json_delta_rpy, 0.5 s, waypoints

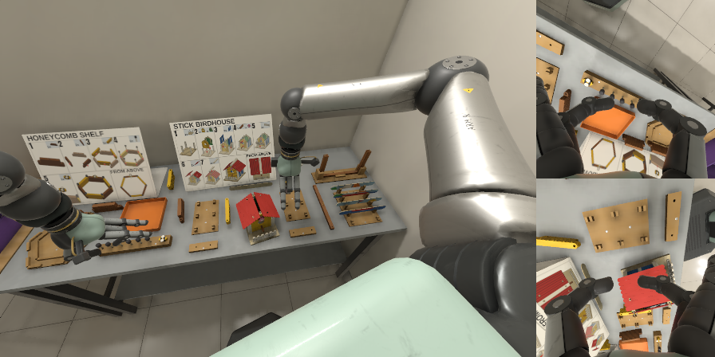R 515 -269 154, 0 1 -100, -94 33 0, 30, tips 0 -25 129, 23 102 129, 0 23 131, -23 103 129. L 493 291 164, 0 0 -100, -18 98 0, 28, tips 0 24 129, 23 -103 129, 0 -22 130, -23 -101 131. Base. Camera 128 -31 683, 62 -27 -74, -39 -92 0

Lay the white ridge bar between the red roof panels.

{"right": {"position": {"x": -40.7, "y": -24.9, "z": 0.2}, "rotation": {"roll": -0.5, "pitch": 0.0, "yaw": -4.8}, "grip": 0.23, "thumb": {"thumb_x": 0.0, "thumb_y": 0.3, "thumb_z": -0.1}, "index": {"index_x": 0.0, "index_y": 0.1, "index_z": -0.1}, "middle": {"middle_x": 0.0, "middle_y": 0.1, "middle_z": -0.1}, "ring": {"ring_x": 0.0, "ring_y": -0.6, "ring_z": 0.3}}, "left": {"position": {"x": -0.3, "y": -0.1, "z": 0.2}, "thumb": {"thumb_x": 0.0, "thumb_y": 0.5, "thumb_z": 0.0}, "index": {"index_x": 0.0, "index_y": 0.7, "index_z": 0.6}, "middle": {"middle_x": 0.0, "middle_y": 0.4, "middle_z": 0.0}, "ring": {"ring_x": 0.0, "ring_y": -2.4, "ring_z": -2.4}}, "base": {"forward": 16.6, "left": -15.8, "turn_left": 4.6}}
